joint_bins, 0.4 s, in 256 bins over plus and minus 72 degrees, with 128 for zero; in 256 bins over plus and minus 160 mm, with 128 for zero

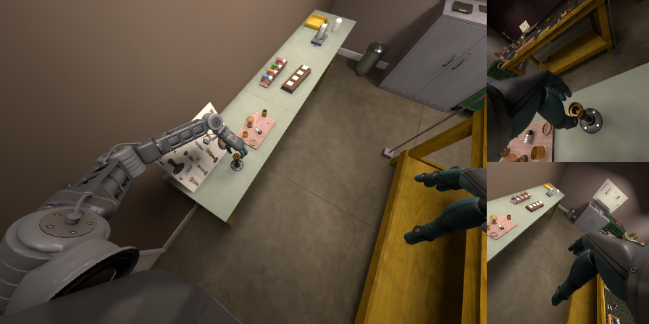R joints 104 60 -69 131 82 -98 69, 421 -185 1467, 0 0 -100, 100 0 0, 96, tips 15 -12 123, 21 106 124, 4 106 125, -13 107 122. L joints 26 46 -38 79 88 -64 -70, 514 291 1005, 0 -1 -100, -25 97 -1, 45, tips 15 -16 124, 24 -77 125, 6 -76 125, -10 -40 66. Torso joints 606. Base. Camera 210 35 1748, 35 24 -91, 57 -82 0

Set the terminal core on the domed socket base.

128 128 128 128 128 128 128 255 128 128 128 128 128 128 128 128 128 128 128 128 128 128 128 128 128 128 128 120 128 128 128 128 128 128 128 128 128 128 128 128 128 158 129 128
